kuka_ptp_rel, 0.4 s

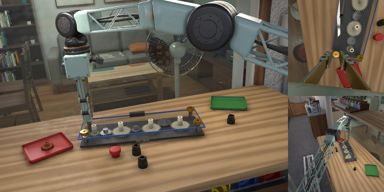R joints -49 65 29 0 86 149, 742 812 73, 0 0 -100, -98 18 0, 28. Torso joints 13. Base. Camera -226 816 495, 91 -22 -36, -26 -96 -7

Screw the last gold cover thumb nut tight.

PTP_REL {A1 -0.02, A2 0.05, A3 -0.13, A4 -0.05, A5 0.09, A6 10.46}
GRIP(43.8)
